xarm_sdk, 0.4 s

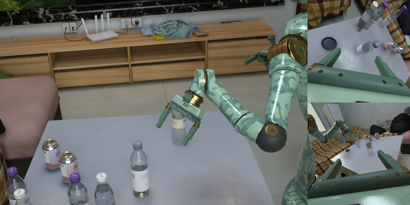R 467 -110 269, 14 99 -7, 99 -14 -6, 110. L 423 585 268, 22 60 -77, 97 -3 25, 104. Camera -310 1484 991, 59 -66 -46, -76 -65 -5
right.set_servo_cartesian([466.8, -110.2, 268.5, -135.5, -84.7, 37.4])
right.set_gripper_position(850)
left.set_servo_cartesian([423.4, 584.6, 267.9, 161.9, -36.2, 99.1])
left.set_gripper_position(804)

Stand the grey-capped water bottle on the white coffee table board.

right.set_servo_cartesian([466.8, -110.1, 268.4, -134.8, -84.7, 36.7])
left.set_servo_cartesian([483.4, 601.5, 235.4, 172.7, -49.9, 89.6])
